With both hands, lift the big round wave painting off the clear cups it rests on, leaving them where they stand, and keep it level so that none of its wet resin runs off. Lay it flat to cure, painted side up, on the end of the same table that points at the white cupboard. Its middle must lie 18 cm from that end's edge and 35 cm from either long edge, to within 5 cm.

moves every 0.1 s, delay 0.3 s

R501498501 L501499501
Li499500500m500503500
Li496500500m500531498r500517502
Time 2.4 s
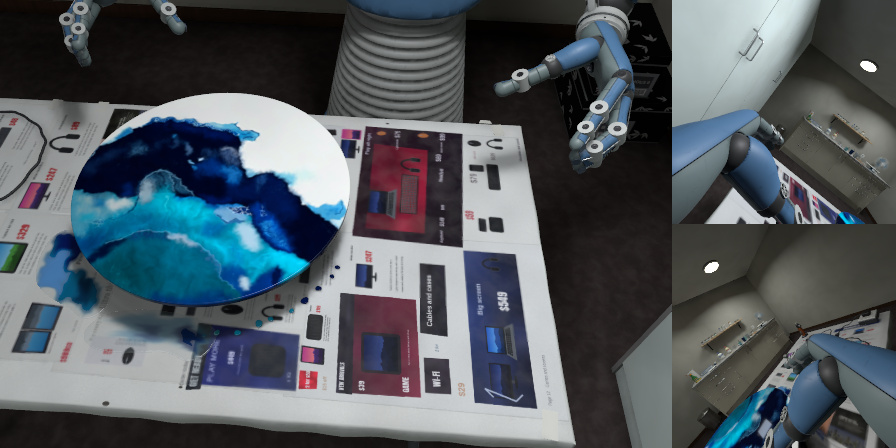C552 R407667496532537413406498465153t526483696i537667699m507668700r478668694e394547570 L591667438417531453454510588154t526517696i537333699m507332700r478331694e660554507

L501498501i493500499m501569477r500566490
Li492500499m503586440r502593454
Li494500499m503562433r504579417
Lm503526452r504537426
Lm501506481
Lm500502490
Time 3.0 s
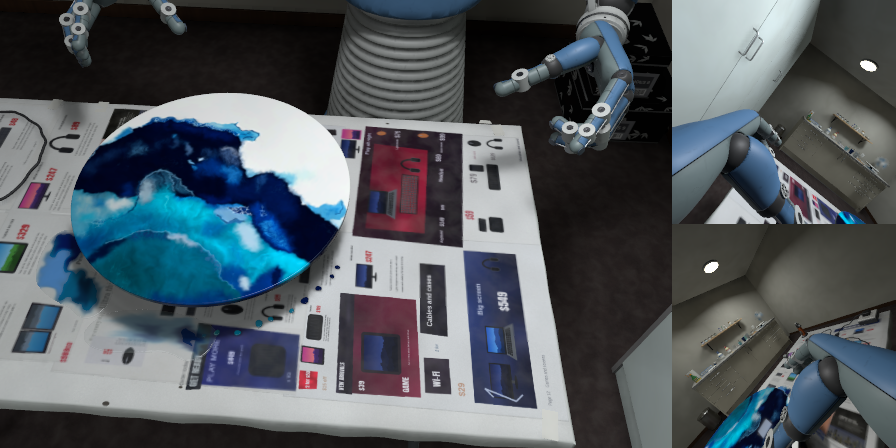C552 R407667496532537413406498465153t526483696i537667699m507668700r478668694e394547570 L591667438417531453454510588116t526517696i529333698m509417658r479416666e660554507

Lm500501493
Lm500500495
hold
Ri498500500m500485500r500495501
Ri494500500m500445488r499464498
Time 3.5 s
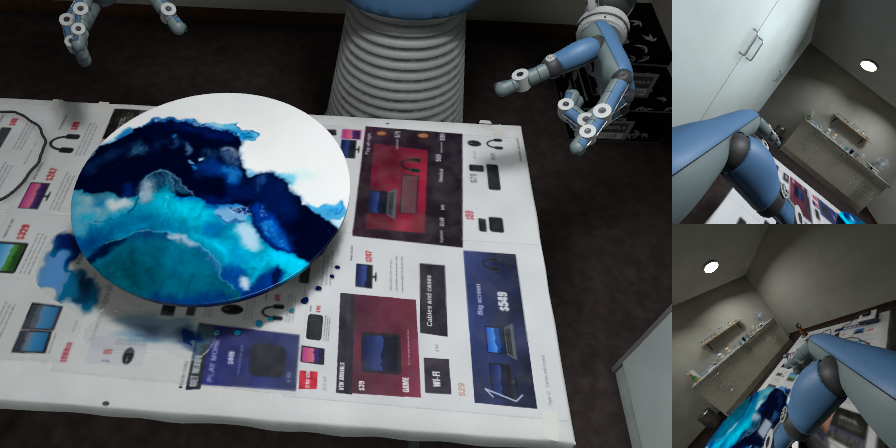C552 R407667496532537413406498465153t526483696i537667699m507668700r478668694e394547570 L591667438417531453454510588110t526518696i527334697m510430621r482436607e660554507

Ri491500499m502413453r501410468
Ri492500499m503424429r503407429
Rm503461442r505442420
Rr503484446
Rm501497489r501499479
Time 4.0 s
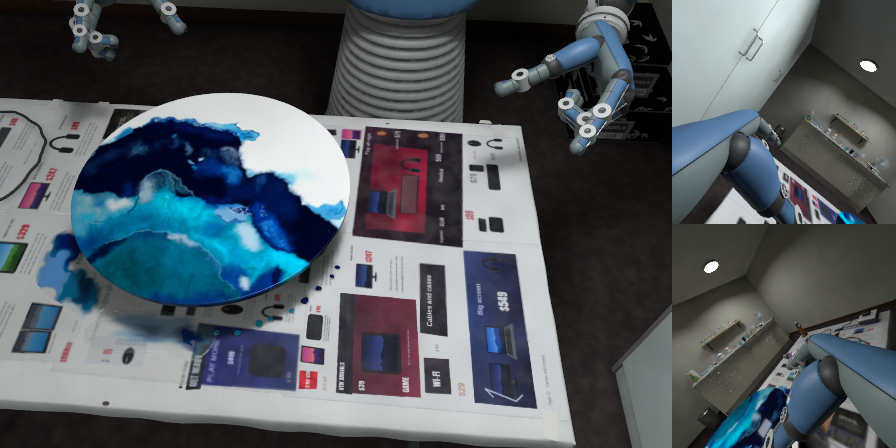C552 R407667496532537413406499465120t526483696i530665698m508592670r477598678e394547570 L591667438417531453454510588110t526518696i527334697m510430620r482436607e660554507

Rm500499492r500500494
Rm500500494
L500499501
R494501494502497499500 L492502498500502499500
R486505486504493498500 L480506494501505497500
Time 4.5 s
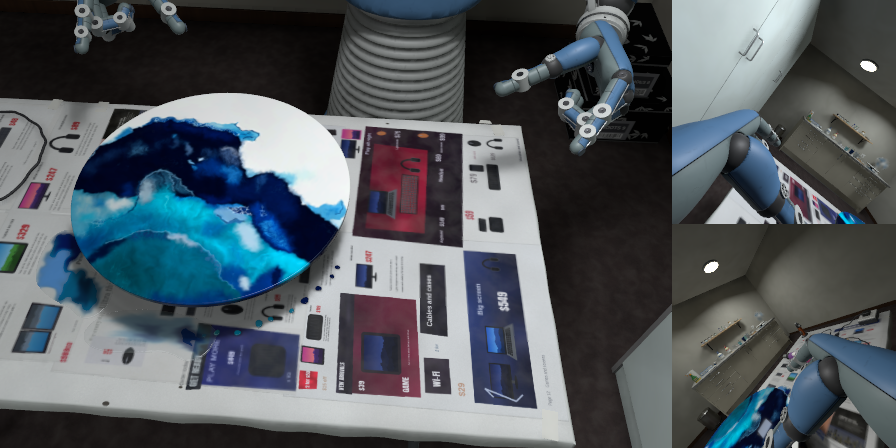C552 R407667496532537413406498465108t526482696i527664699m510570621r482565607e394547570 L591667438417531453454510588110t526518696i527334697m510430620r482436607e660554507

R475509475508487497500 L465511489503509494500
R468511468511483496500 L452514485504512492500
R464510465513481496500 L444516483505513490500
R465507465515480496500 L441517483505514489500e450497491
R467504467515480496500e514492486 L439517484505514489500e448498492
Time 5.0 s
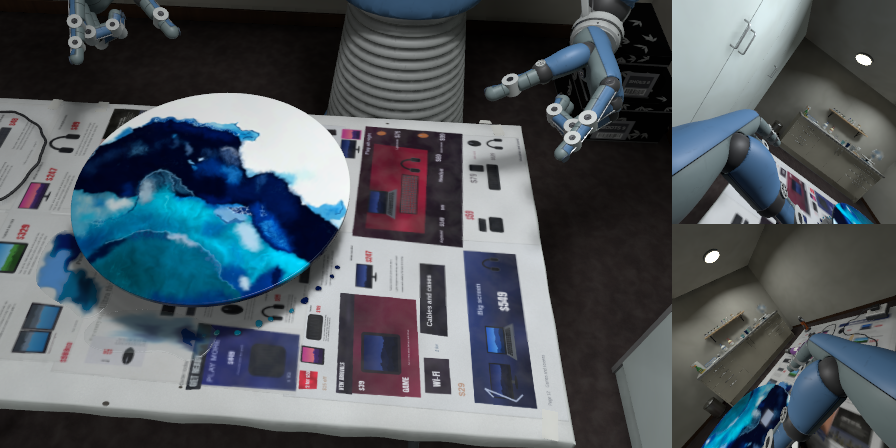C552 R403670491541539417410503457109t526482696i527664699m510570620r481565607e396545570 L584670436416534459460510591110t526518696i527334697m510430620r482436607e657555506

R470503469516481497500 L438516485505514489500e447499493
R473503470516481497500 L438516485505514488500
R476503471515481498500 L438515486504514488500
R479503471515481498500 L438515488504514488500
R482503473514481498500 L438514489504514488500
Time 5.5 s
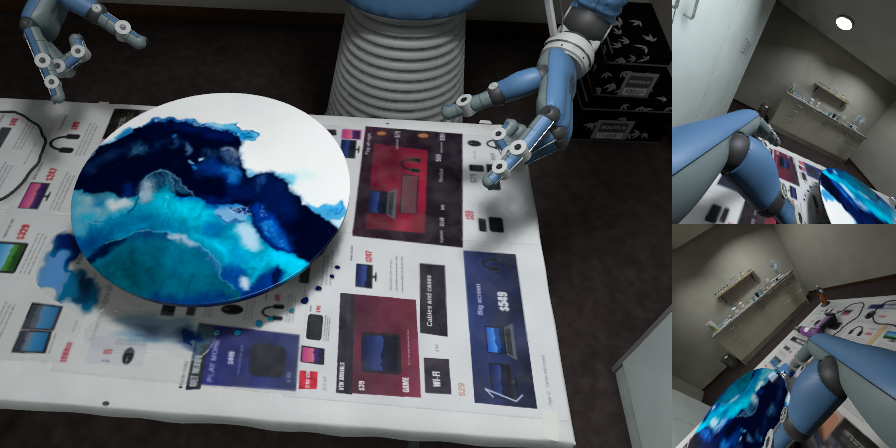C552 R392674479566547441427520434109t526482696i527664699m510570620r481565607e399541567 L560678431415547479480508598110t526518696i527334697m510430620r482436607e640554503

R485503474514481497500 L440513490504513489500e456511497
R488504476513482497500 L442512491504513489500e459514497
R491504480511484497500 L449510493503511490500
R494504485509488497500 L459508495502509492500
R497502491506492498500 L473504498501505495500
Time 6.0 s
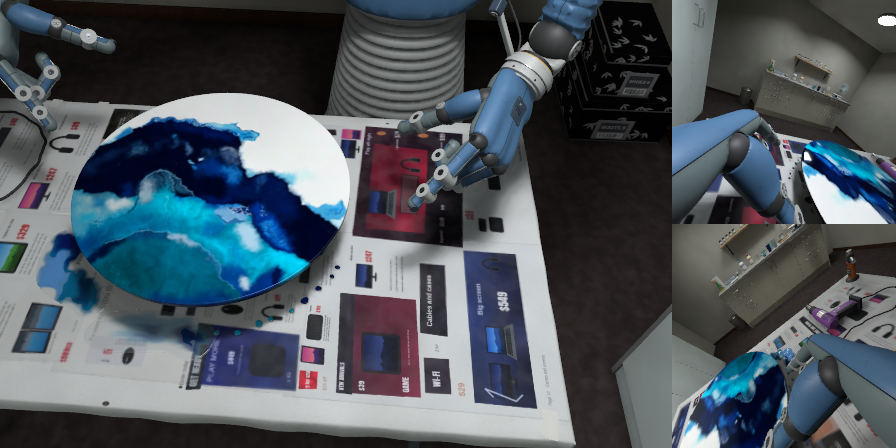C552 R384676470582551472450538422109t526482696i527664699m510570620r481565607e404550553 L536685427420560499502504600110t526518696i527334697m510430620r482436607e624555502

L487501499500502497500
hold
hold
hold
hold
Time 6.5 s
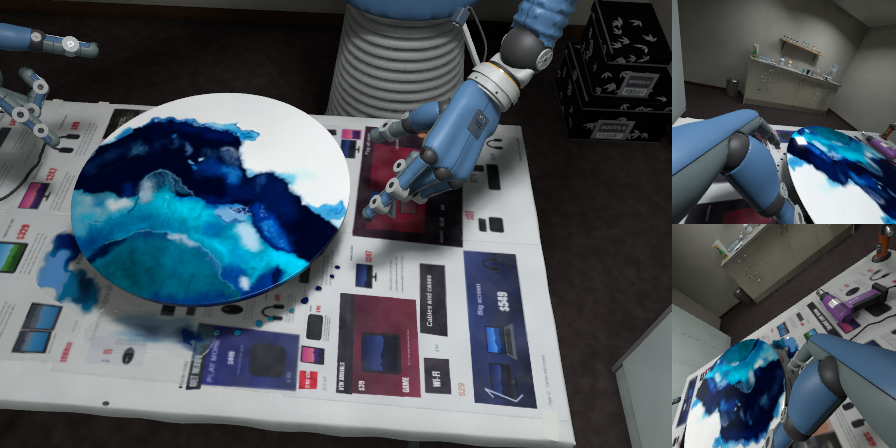C552 R382678465587549491464549420109t526482696i527664699m510570620r481565607e406566544 L522689426426567509512500599110t526518696i527334697m510430620r482436607e616558502

R501498501
hold
R502497502 L501498502
R503496503 L501496504
R503495503
hold
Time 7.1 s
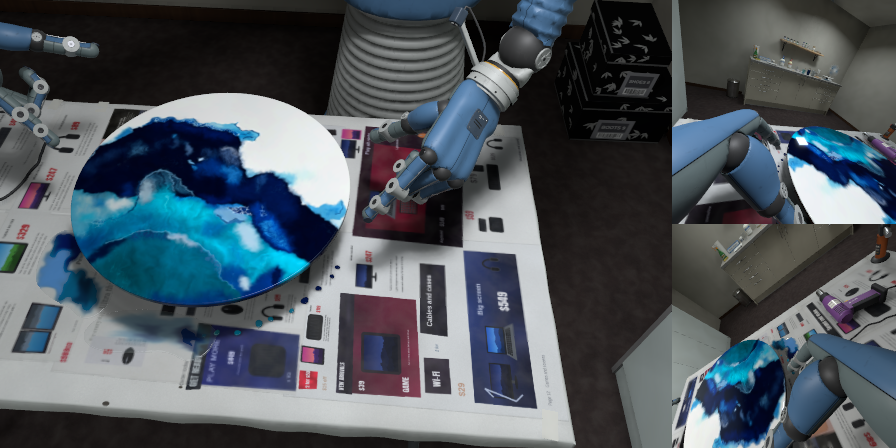C552 R382678465586549490463548420109t526482696i527664699m510570620r481565607e406566545 L522689426426567509512500599110t526518696i527334697m510430620r482436607e615558502

hold
hold
R501498501
hold
hold
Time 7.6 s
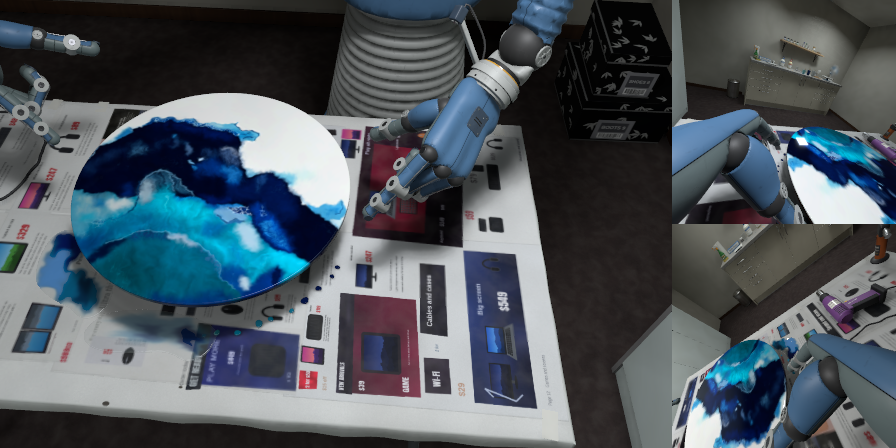C552 R382678466586549490463548420109t526482696i527664699m510570620r481565607e406564545 L522688427426567509512500599110t526518696i527334697m510430620r482436607e614557502

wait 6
R502508498 L500508498
R503519494 L498519495500501500500
R505533489 L496533491
R508541486 L493542488
R513543487 L488543490
R519539489499501501500e504536492 L482540494
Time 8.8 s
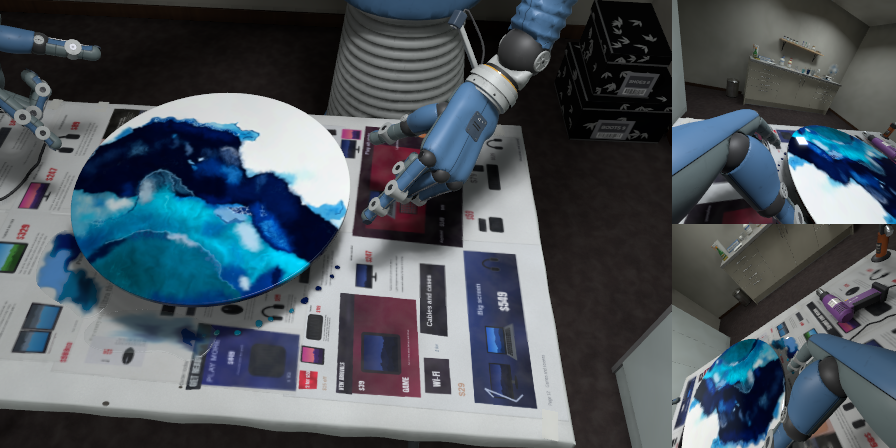C552 R382681465586550490463548420109t526482696i527664699m510570620r481565607e406567544 L522691426427567509513500599110t527518696i527334697m510430620r482436607e614559501

R525528493e507521491 L476529499
R529515496 L472517503
R528504497 L473505504
R524497498 L477498504
R519492499 L482493503
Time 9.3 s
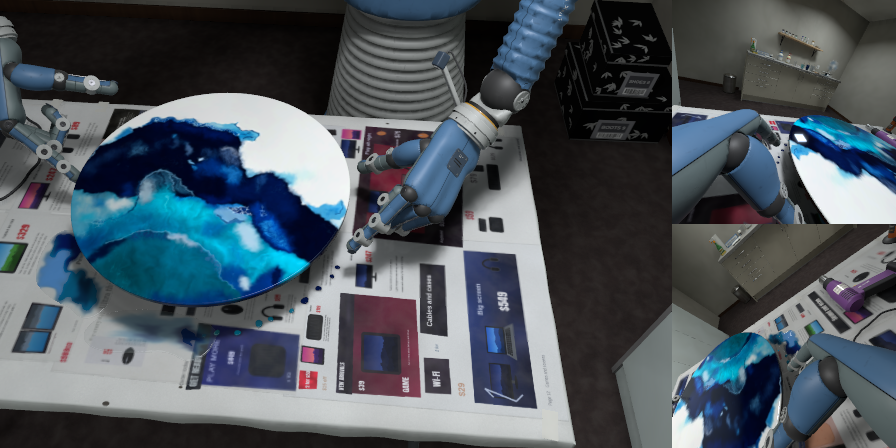C552 R388697459587549491464548420109t526482696i527664699m510570620r481565607e407580541 L515707422426567511514499599110t526518696i527334697m510430620r482436607e612577498

R514489499 L486490503
R511485500 L490485503e490498502
R509480499i501503499 L493480503e493494502
R508471499i503501500 L494471502e495487503
R507464499 L495464502t505500501e500482503
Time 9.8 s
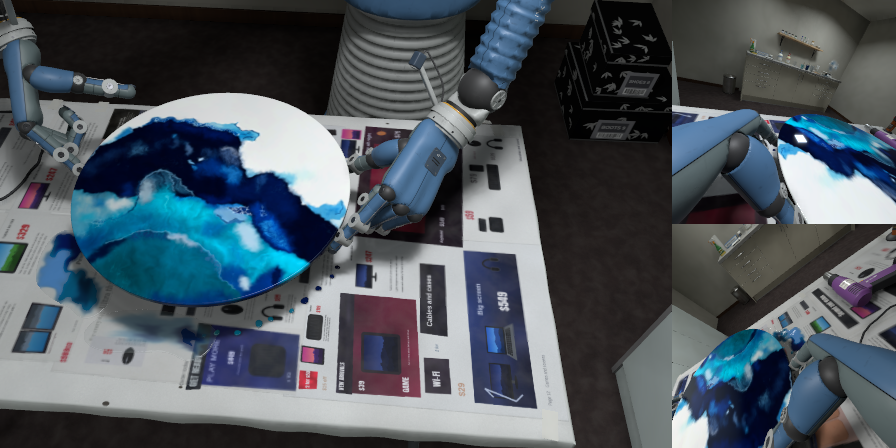C552 R395696458586550489462548421110t526482696i525666698m510570620r481565607e410574538 L508707423427567510513500599110t525518696i526333697m510430620r482436607e605578499

R507460499i506498502 L496460503t506500501i503500501e501480503
R506462499 L496462503t508500501i504500501e502482503
R506472499i507496502 L496471502e500490502
R505482499i506493503 L496481502t507500501
Ri506492504 Lt507499501i505502501
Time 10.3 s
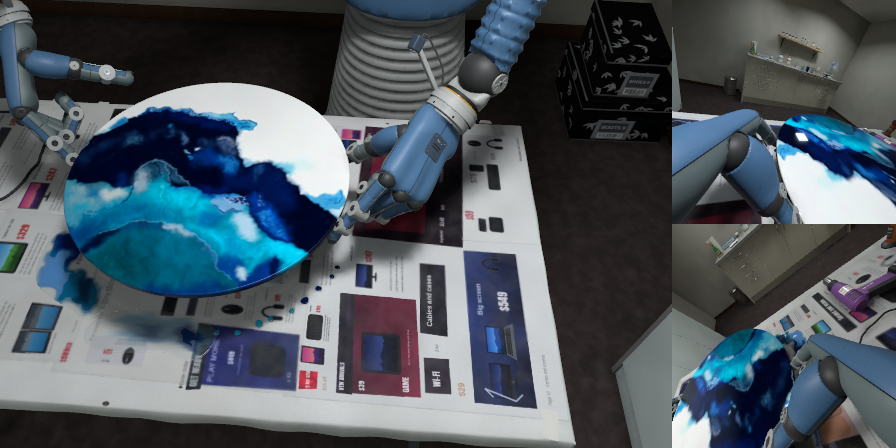C552 R396687458585551488460549422112t526482696i524671695m510570620r481565607e413565538 L507698423427567509512500599110t523517696i525332697m510430620r482436607e604570501

Ri506491504
Ri506490505
Ri505488505 Li504502501
Ri505488505
Ri505489504 Li504504501
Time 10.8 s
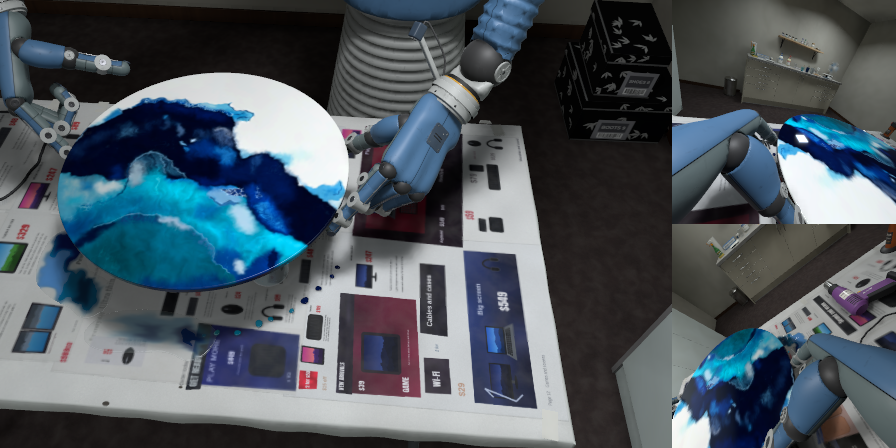C552 R395683458585551488460549423113t526482696i526672695m510570620r481565607e414561539 L507694423427567509512499599110t526518696i526333697m510430620r482436607e604565502

Ri505490504 Lt507499501i504506502
Li504508503
Lt508498501i503511504
R514494497i505495502 L501494502i504512504
R523494495i505495502 L510494502499500501500t507496502i504510503
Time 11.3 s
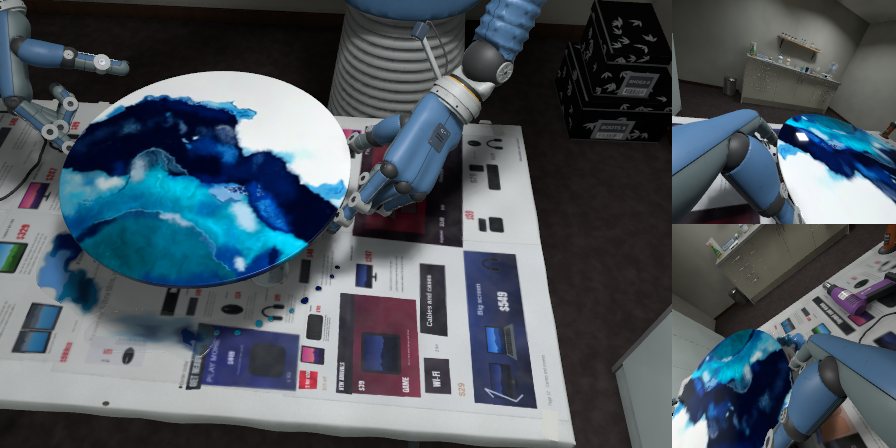C552 R395683459585551488460549423109t526482696i527664698m510570620r481565607e414560539 L507694423427567510512499599110t525519696i527336698m510430620r482436607e604565502

R536494492498495499500i505496502 L523494501t507495502i504507502
R549494489498494499500e515503487 L536494500499500501500t507494502i504506502
R561494486498493499500i505497501e520500485 L548494499500499501500t506494502i504507502
R570494483497493499500i505496502e524498483 L558494499500499500500t505494502i504508502
R576494482497492499500e528498481 L565494499500499500500
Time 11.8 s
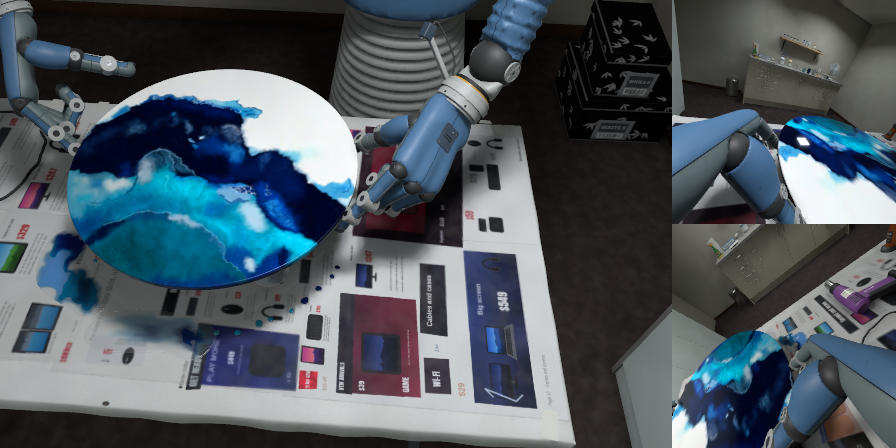C552 R400683457585551488460549423109t526482696i527665698m510570620r481565607e415559538 L512694423426567508511500599108t527520696i527341700m510430620r482436607e606565501

R580494482e531498480 L568494499500499500500t505494502i504508503
R581494481497492499500e534498480 L570495499500499501500i504509503
R582494481e534500480 L571495499500499501500i504507502
R583495481498492499500e535501480 L571495499500499501500t504496502i503504501
R583495481498492499500i506493503 L571495498500499500500i503500500
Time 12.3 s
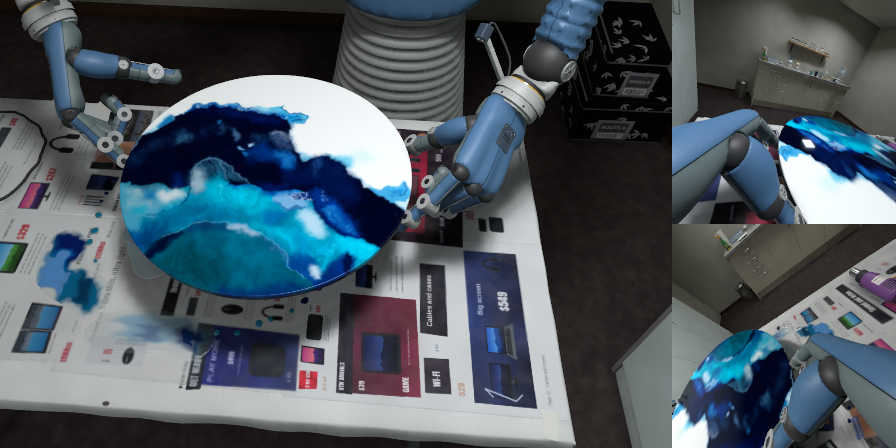C552 R424683451586551491463549421111t526482696i526668697m510570620r481565607e425552534 L537693420426567505507500600105t528517696i527343700m510430620r482436607e622561500

R583495481497492499500 L572496498500499500500t505497501
R583495481497492499500i506492503 L572495498500499500500t506498501
R583496482497493499500 L572496498500499500500t506500500e540507506
R584496482497493499500i505491504 L572496498500498500500i504503501e536508506
R583497482497493499500 L572497498t505501500e533510506
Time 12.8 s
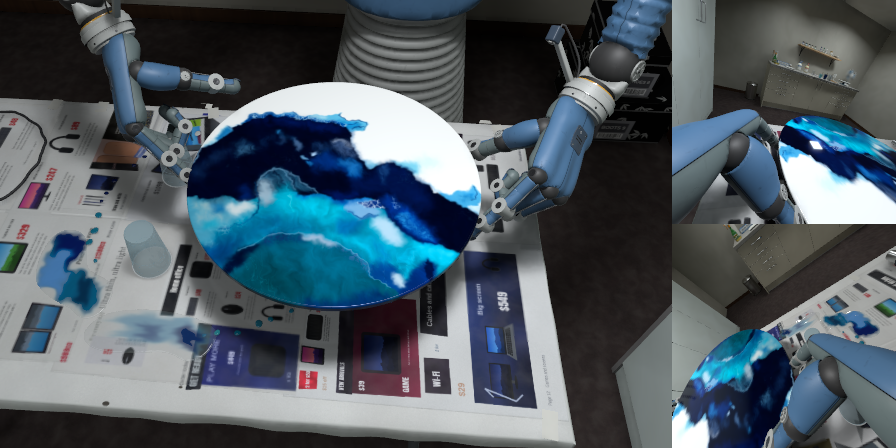C552 R452683444586551495466550420112t526482696i527670697m510570620r481565607e438548528 L566694418426567502503500600101t526514697i527344700m510430620r482436607e642560501

R583497482497493499500i505491504 L571498498499498500500e531511506
R578498483497493499500i505490504 L567498498t504502500i503503502
R572498485497493498500 L560498498499499500500t504502499
R562498488i504491503e527516487 L548497498i504501501
R551497490497494498500e521516489 L537497499500500500500i504500500
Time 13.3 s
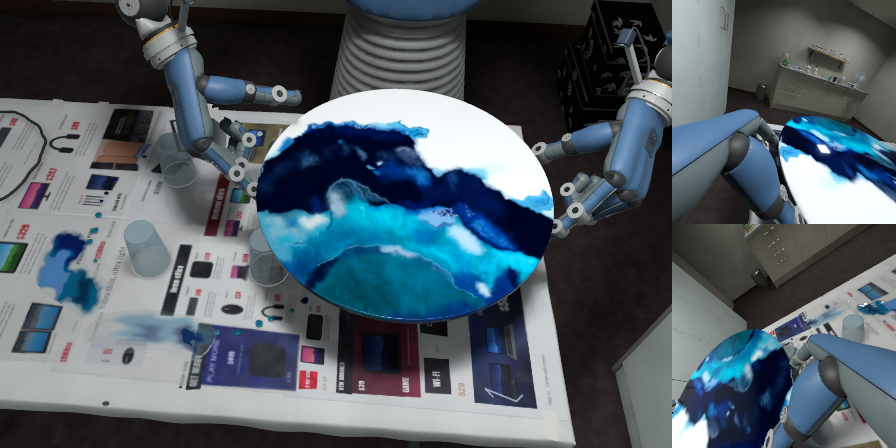C552 R480684436586551499470549419111t526482696i527669697m510570620r481565607e453546523 L596694415426567499498499600102t527515697i527345700m510430620r482436607e658561504

R536496493 L521496500t504499500i504498499
R523496496 L509495501i504498499
Lt505498500i504500500
Lt506495502i504500501
Li504502501
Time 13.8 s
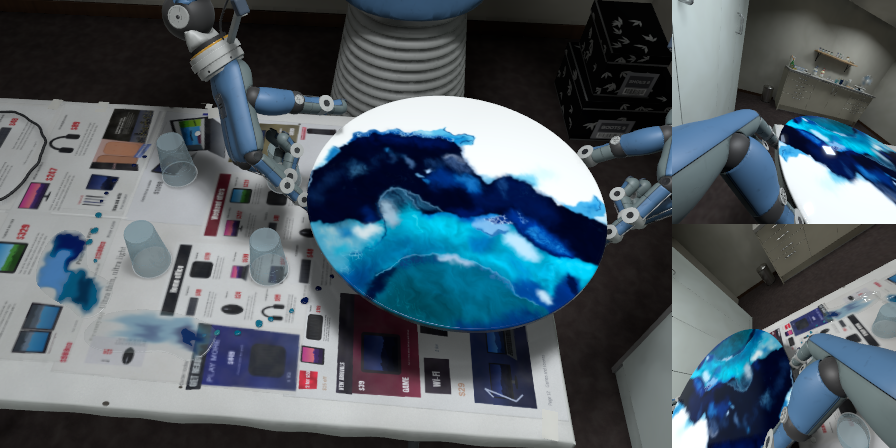C552 R499685432586551502472549418110t526482696i527666698m510570620r481565607e463547520 L615696414425566498496499600104t526516696i527342700m510430620r482436607e668563507

Lt507498501i504504502
Lt506499500i504508502
Li503510503
Lt505496501
R506494500 Lt505494502i503510503
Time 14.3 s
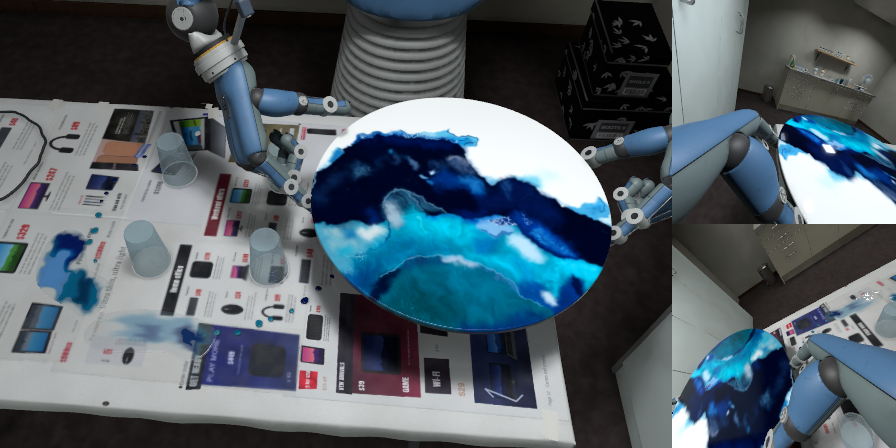C552 R500685432586551502472549417110t526482696i527667697m510570620r481565607e464548519 L616696414425567498496499600104t527514696i528339699m510430620r482436607e668563507

Ri505490503 Li503508502
Ri505489503 Li503506502
R507499500i505488504 L493498501t505497501
R507508500i505487504 L493508501
R507521500498496499500 L493521501i503503501
R508534500498496501500i504486504 L492534501
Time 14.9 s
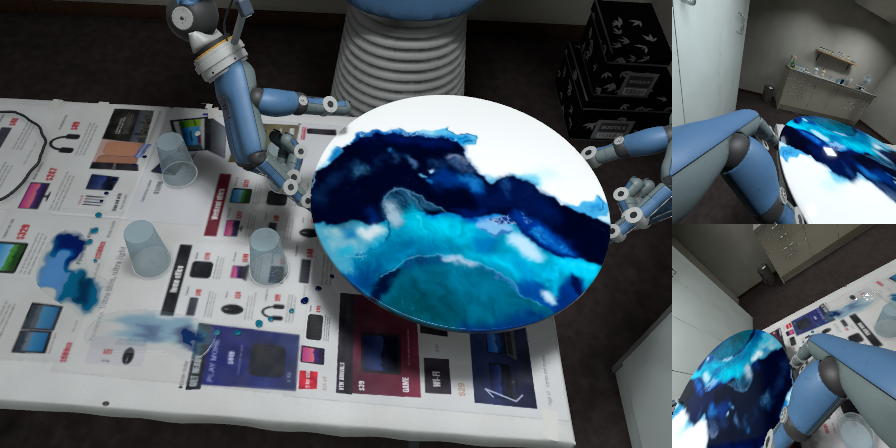C552 R500685432586551501472549418109t526482696i527665698m510570620r481565607e464548519 L616696414426567498496499600100t527513697i527345701m510430620r482436607e668563507

R509541500497496504500i504486504 L492541501i503502500
R511543501497496508500i504486504 L492543501i504502500
R513539501497496512500i505488503 L492539502i503503501
R514532501497496516500 L492531502i503501501
R514526501497496518500 L492523502i504502501
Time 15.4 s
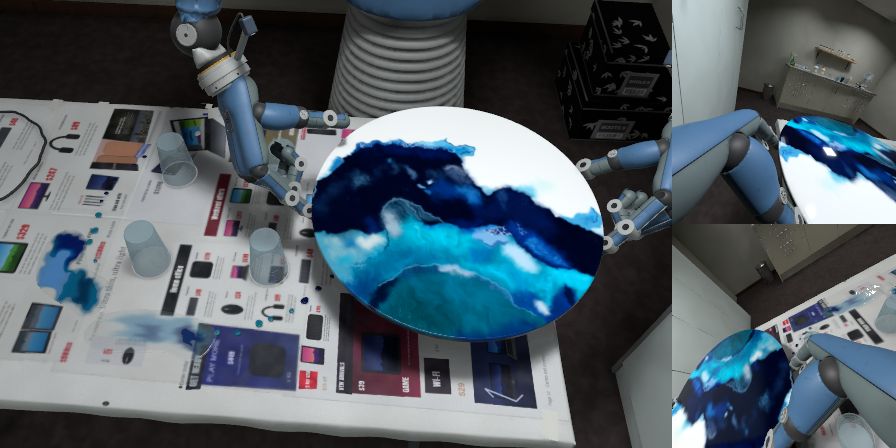C552 R500695431585553502471549418107t526482696i527660699m510570620r481565607e464555516 L616705414426567498497499600100t527513697i527344700m510430620r482436607e667572505

R513519501497496517500i505489503 L492517501i504504501
R510515501497496513500 L493512501
R505510500497496508500 L495508501
R500505500498496504500i505490503 L497504501i503504501
R497501499i505492502 L500501501i503504502
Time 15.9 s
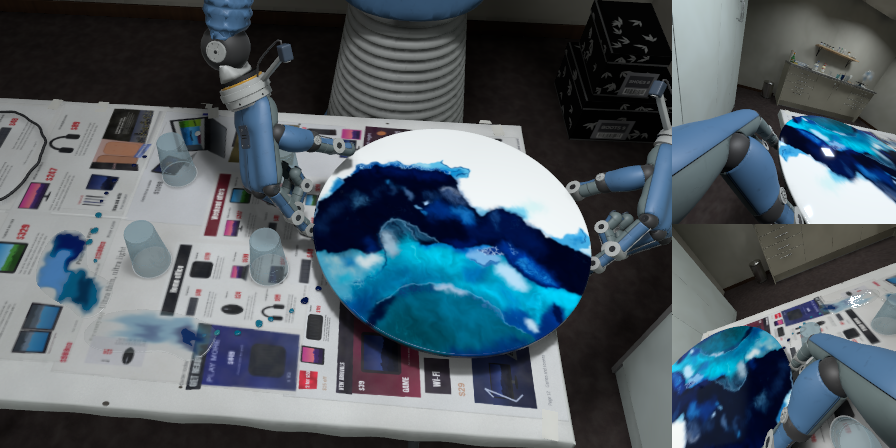C552 R501710432573569502462543418105t526482696i527657700m510570620r481565607e475559514 L616720414425566498497499600099t527512697i527344700m510430620r482436607e665585503

R494498500i504494502 L501501501i503505502
R494497500i503496501 L502503501
R493497500497498500500 L501505501t504498500i502507502
R495497500i502498500 L499507501i502505501
R496497500i501499500 L498508501i502504501
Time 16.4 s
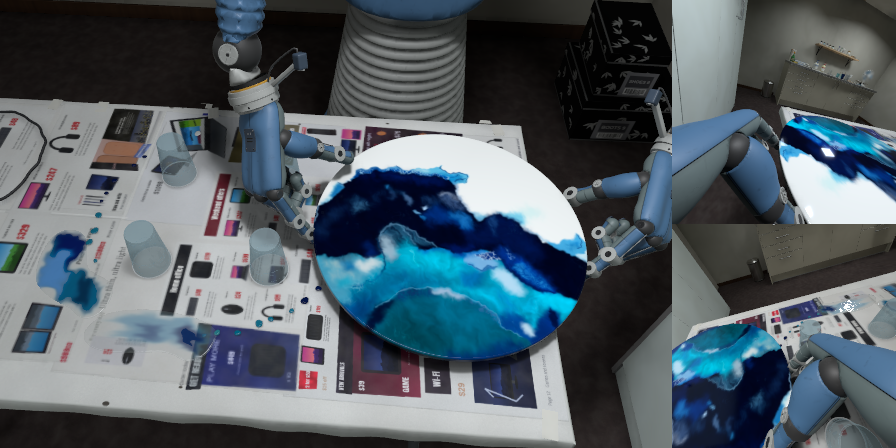C552 R499714432567574504460540417103t526482696i529652702m510570620r481565607e478560513 L617724414425566499497499600099t528512697i528345701m510430620r482436607e665589502

R495499501i500499500 L498511501t506497501i501500500
R493500501i499498501 L500512500t505496501i501497499
R493500501i498499501 L502513500t504497501i500497499
R493499502i498501500 L502511501i500497499
Ri498505498 L502509502t502503499i499493499
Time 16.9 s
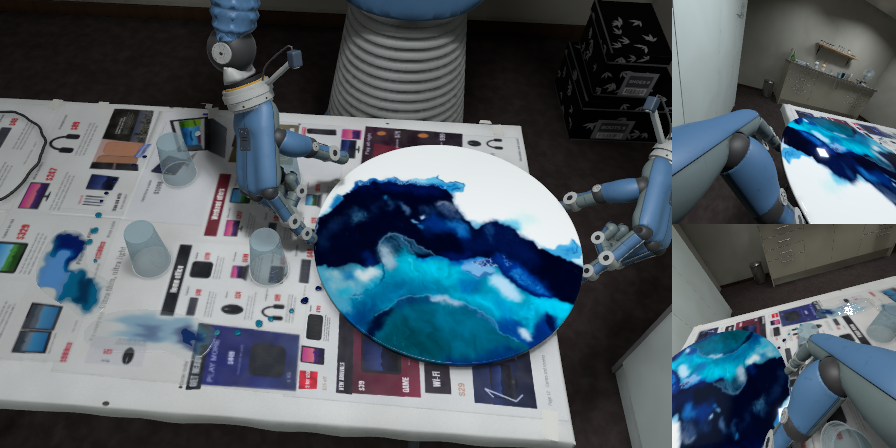C552 R497714431567575503461538416103t526482696i530652701m510570620r481565607e477560513 L618729414426567499497499600096t527511696i529349702m510430620r482436607e665594502

Ri498512496 Lt498506500i498490498
Ri498514496 Lt496508499i498490497
Ri499511497 Li499494498
hold
Lt499501500
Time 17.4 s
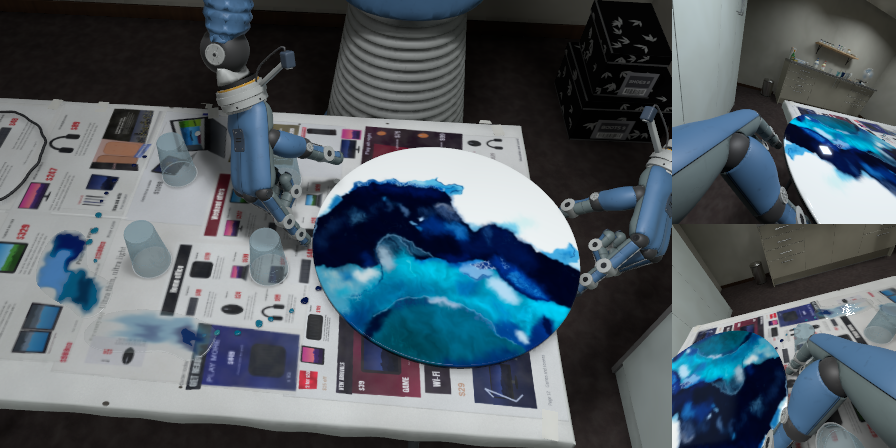C552 R495714431567574503462538416105t526482696i528656700m510570620r481565607e475561513 L619733414425566499498499600102t531512697i528340700m510430620r482436607e664600502

Lt499501500i500498499
hold
hold
R498495502 L508495502e503507502
R497489502500500499500 L516492502
